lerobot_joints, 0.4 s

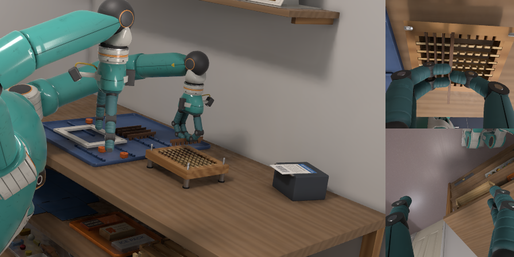R joints 67 143 2 108 -31 109 122, 292 -329 270, 0 0 -100, 0 100 0, 126, tips 0 -75 146, 12 74 147, -12 74 147. L joints 130 66 -73 82 -76 104 -15, 578 209 100, -1 1 -100, 45 -89 -2, 0, tips 0 9 129, 12 -7 130, -12 -7 130. Torso joints 306. Base. Camera 177 -1576 637, 22 94 -26, 97 -20 11
{"right_j1.pos": 67.1, "right_j2.pos": 142.7, "right_j3.pos": 2.0, "right_j4.pos": 107.9, "right_j5.pos": -31.5, "right_j6.pos": 108.5, "right_j7.pos": 121.8, "right_grip.pos": 100, "right_thumb_x.pos": 0.0, "right_thumb_y.pos": -74.9, "right_thumb_z.pos": 145.6, "right_index_x.pos": 11.5, "right_index_y.pos": 73.6, "right_index_z.pos": 146.7, "right_middle_x.pos": -11.5, "right_middle_y.pos": 73.6, "right_middle_z.pos": 146.7, "left_j1.pos": 130.0, "left_j2.pos": 65.7, "left_j3.pos": -73.5, "left_j4.pos": 82.2, "left_j5.pos": -76.5, "left_j6.pos": 104.0, "left_j7.pos": -15.4, "left_grip.pos": 0, "left_thumb_x.pos": 0.0, "left_thumb_y.pos": 8.8, "left_thumb_z.pos": 129.0, "left_index_x.pos": 11.5, "left_index_y.pos": -6.8, "left_index_z.pos": 130.1, "left_middle_x.pos": -11.5, "left_middle_y.pos": -6.9, "left_middle_z.pos": 129.8, "t1.pos": 306.4, "forward.pos": 0.0, "left.pos": 0.0, "turn_left.pos": 0.0}

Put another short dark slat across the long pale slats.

{"right_j1.pos": 67.2, "right_j2.pos": 142.6, "right_j3.pos": 1.9, "right_j4.pos": 107.9, "right_j5.pos": -31.5, "right_j6.pos": 108.5, "right_j7.pos": 121.8, "right_grip.pos": 100, "right_thumb_x.pos": 0.0, "right_thumb_y.pos": -74.9, "right_thumb_z.pos": 145.6, "right_index_x.pos": 11.5, "right_index_y.pos": 73.6, "right_index_z.pos": 146.8, "right_middle_x.pos": -11.5, "right_middle_y.pos": 73.6, "right_middle_z.pos": 146.8, "left_j1.pos": 127.4, "left_j2.pos": 64.2, "left_j3.pos": -73.6, "left_j4.pos": 83.7, "left_j5.pos": -77.8, "left_j6.pos": 100.5, "left_j7.pos": -13.6, "left_grip.pos": 0, "left_thumb_x.pos": 0.0, "left_thumb_y.pos": -9.0, "left_thumb_z.pos": 114.9, "left_index_x.pos": 11.5, "left_index_y.pos": 8.0, "left_index_z.pos": 120.8, "left_middle_x.pos": -11.5, "left_middle_y.pos": 7.0, "left_middle_z.pos": 120.8, "t1.pos": 306.4, "forward.pos": -0.2, "left.pos": -0.1, "turn_left.pos": 0.0}
